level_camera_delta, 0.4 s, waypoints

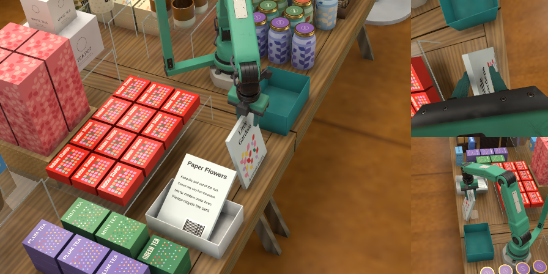R 43 1163 1200, -2 98 21, 88 12 -46, 43. Camera 1350, -5 72 70, 100 7 0

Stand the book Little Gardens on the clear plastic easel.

R487504507497500500500
